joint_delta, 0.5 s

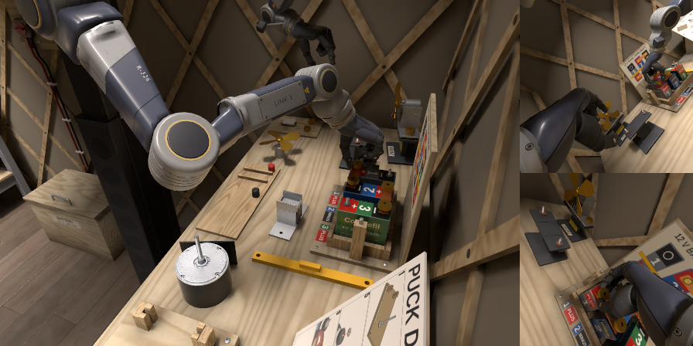R joints 13 51 -80 79 30 -59 36, 518 66 131, 0 0 -100, 85 53 0, 17, tips 15 31 124, 24 63 125, 6 63 125, -10 40 65, -21 39 59. L joints 20 99 131 116 -59 -116 -164, 364 346 260, 48 -21 -85, -78 35 -52, 31, tips 15 -15 125, 15 -78 125, 6 -43 74, -10 -41 66, -22 -39 59. Torso joints 711. Base. Camera 579 -625 574, -34 75 -57, 92 38 -5

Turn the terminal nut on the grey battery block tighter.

R299488612408295208987483t504522492i498489496m499489495r500500494l501501495 L499500500500500500500499t500501500i500500500m500499499r500500499l500500499 B500500500
